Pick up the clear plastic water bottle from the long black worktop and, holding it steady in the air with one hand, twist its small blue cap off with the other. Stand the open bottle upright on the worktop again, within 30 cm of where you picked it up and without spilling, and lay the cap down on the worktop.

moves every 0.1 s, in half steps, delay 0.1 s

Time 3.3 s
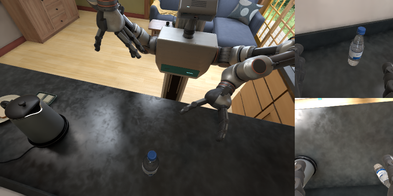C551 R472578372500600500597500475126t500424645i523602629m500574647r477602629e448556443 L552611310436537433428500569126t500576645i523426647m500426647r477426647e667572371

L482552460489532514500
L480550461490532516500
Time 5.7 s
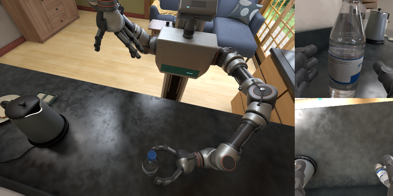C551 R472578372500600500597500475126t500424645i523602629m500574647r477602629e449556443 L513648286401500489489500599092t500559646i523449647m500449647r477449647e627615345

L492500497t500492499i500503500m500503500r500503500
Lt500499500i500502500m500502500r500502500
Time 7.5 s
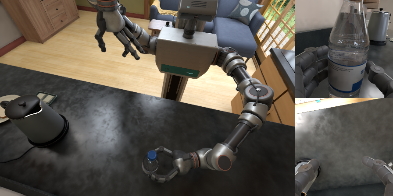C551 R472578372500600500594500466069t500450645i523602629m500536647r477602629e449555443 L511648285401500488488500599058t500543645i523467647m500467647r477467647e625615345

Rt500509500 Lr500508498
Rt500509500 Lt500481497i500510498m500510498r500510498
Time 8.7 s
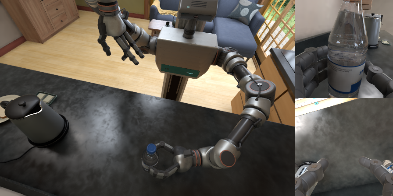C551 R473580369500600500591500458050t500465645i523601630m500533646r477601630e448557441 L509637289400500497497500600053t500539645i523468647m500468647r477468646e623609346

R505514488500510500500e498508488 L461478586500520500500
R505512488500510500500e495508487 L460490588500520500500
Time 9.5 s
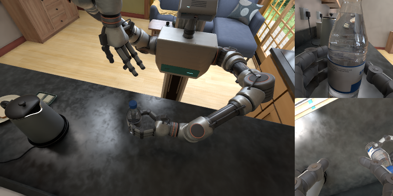C551 R476586364500600500583500444050t500465645i523601630m500533646r477601630e447561435 L492633329403500526526500597053t500539645i523468647m500468646r477468646e618601348

R507512487500510500500e495514487 L459496591500520500500
R505512488500510500500e494514485 L462494587500520500500
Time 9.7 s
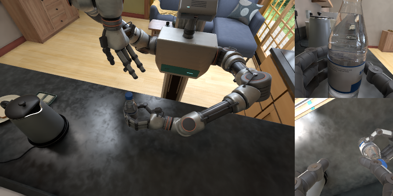C551 R476588362500600501581500441050t500465645i523601630m500533646r477601630e447562433 L487632339406500533533500594053t500539645i523468647m500468646r477468646e614600349

R504512491498510501500e495514487 L466494578500518500500
R504510491499510498500e496512488 L470496565500514500500
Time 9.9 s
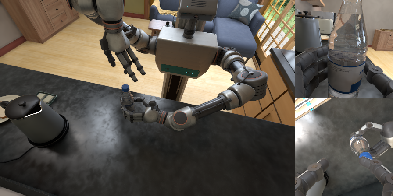C551 R477589361500600501579501438050t500465645i523601630m500533646r477601630e446564431 L483632348408500540540500592053t500539645i523468647m500468647r477468646e610599350

R503506494499508498500e498508492 L478496550500510500500
R503504496500506500500e499506494 L487496531501508502500
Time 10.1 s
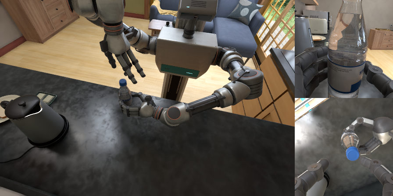C551 R477590360500600500576500435050t500465645i523601630m500533646r477601630e446565430 L480632355410501544544500590053t500539645i523468647m500468647r477468646e607599351

L495496516
R502500499 L499498503
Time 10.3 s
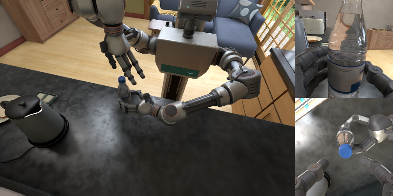C551 R477591360500600500575500434050t500465645i523601630m500533646r477601630e446566429 L479631358412500547547500588053t500539645i523468647m500468647r477468646e605599351

hold
hold
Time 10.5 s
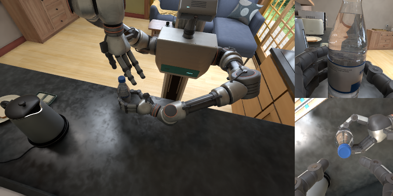C551 R477591359500600500575500434050t500465645i523601630m500533646r477601630e446566429 L479631358412500547547500588053t500539645i523468647m500468646r477468646e605599351

R503514501t500503500m500497500
R503528501t500505499i500501499m500493499r500501499
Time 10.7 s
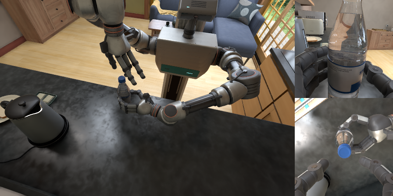C551 R477591359500600500575500434050t500465645i523601630m500533646r477601630e446566429 L479631358412500547547500588053t500539645i523468647m500468647r477468646e605599351

R503536501t500502500m500498500
R503538501t500505499m500494499
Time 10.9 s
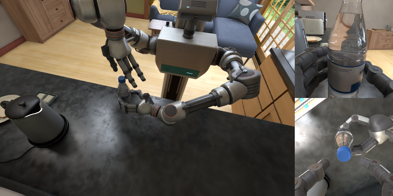C551 R478595359500600500575500434044t500468645i523601631m500529646r477601631e445567429 L479631358412500547547500588053t500539645i523468647m500468647r477468646e605599351

R501530502t500513497i500499501m500482495r500499501
R500518500t500504500i500502498m500496500r500502498
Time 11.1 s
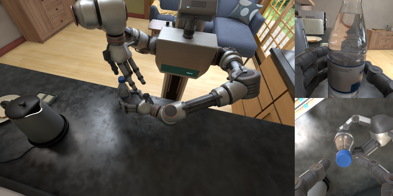C551 R478599359500600500575500434041t500469645i523601631m500528646r477601631e443568430 L479631358411500547547500588053t500539645i523468647m500468647r477468646e605599351

R500508500500498500500t500504501m500498502
R501502502500494500500t500500501m500501502
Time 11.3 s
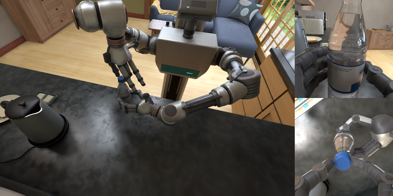C551 R478600359500600500575500434029t500474644i523600631m500521645r477600631e442569430 L479631358411500547547500589053t500539645i523468647m500468647r477468646e605599351

R501500502500494500500t500511497i500500499m500483495r500500499
R500500500500496500500t500522492i500497502m500467485r500497502e495506496
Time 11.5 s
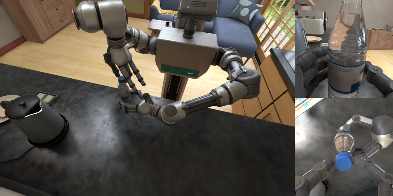C551 R478600359500600500577500436030t500474645i523600631m500522646r477600631e442569430 L479631358411500547547500589053t500539645i523468647m500468647r477468646e605599351

Rt500526489i500494505m500464481r500494505
Ri500494504m500466482r500494504
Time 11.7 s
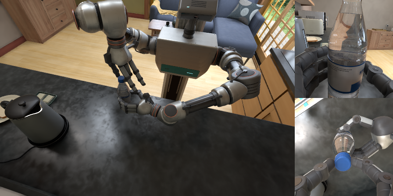C551 R478601359500600500578500437024t500477644i523596635m500518645r477596635e442569429 L479631358411500546546500589053t500539645i523468647m500468647r477468646e605599351

Rt500525490i500496503m500465482r500496503
Ri500497502r500497502
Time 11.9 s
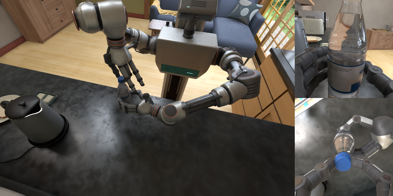C551 R478601359500600500578500437024t500477644i523592638m500518645r477592638e442570429 L479631358411500546546500589053t500539645i523468647m500468647r477468646e605599351

R501498502i500495503r500495503
hold
